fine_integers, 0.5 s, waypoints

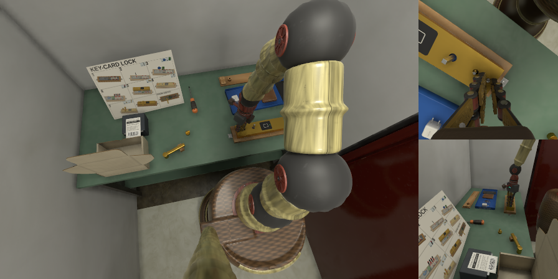R 428 -49 74, 0 0 -100, -62 79 0, 8. Base. Camera 34 181 939, 38 -7 -92, -17 -99 0
42843,-4875,7364,-10252,29687,-13,807,0,0,0

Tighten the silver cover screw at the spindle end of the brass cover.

42955,-5071,7218,-2037,31357,-14,662,3,4,2
